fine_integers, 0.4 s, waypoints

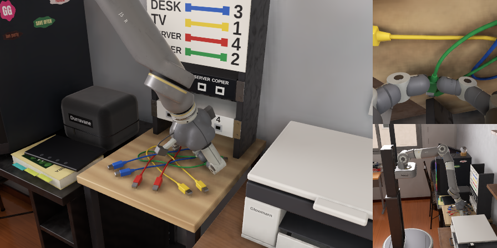R 618 -356 14, 43 -11 -90, 42 91 9, 8, tips 0 -19 158, 30 112 167, 0 13 160, -30 98 175. Camera -58 -725 495, 76 49 -44, 54 -84 0
61787,-35561,1401,5988,26165,-187,797,0,-1869,15807,3034,11242,16677,0,1258,15984,-3034,9801,17490

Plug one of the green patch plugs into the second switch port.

58240,-30505,6784,2657,26809,181,0,0,-625,15170,3034,9922,17496,0,-646,14886,-3034,9401,17591
